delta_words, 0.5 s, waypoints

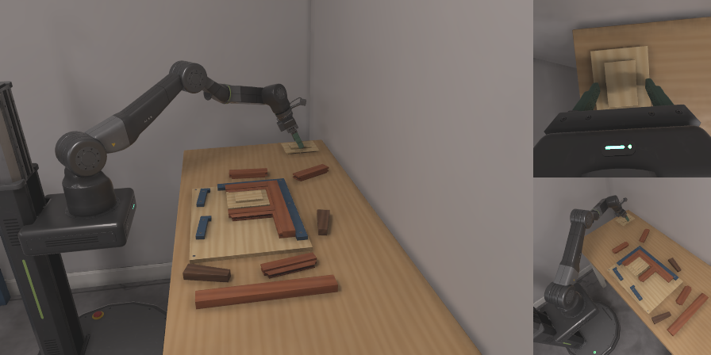R 111 620 1662, 41 91 6, 15 0 -99, 83. Base. Camera 655, -1 43 91, 100 3 0

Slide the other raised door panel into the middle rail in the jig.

R right 3 down 6 away 1 tipaway 0 close 40 B500500500
